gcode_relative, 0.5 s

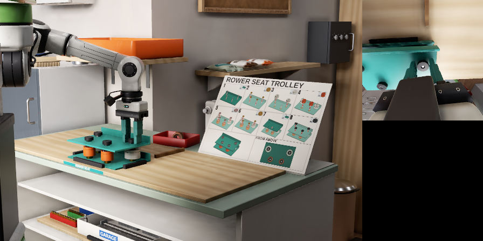R 626 -314 88, 0 0 -100, -64 -77 0, 35. Base. Camera -1092 -309 449, 98 -9 -17, -9 -100 0

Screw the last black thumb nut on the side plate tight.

G91 G1 X0.2 Y0.1 Z-0.3 A0.2 B0.0 C-4.0 S14.8
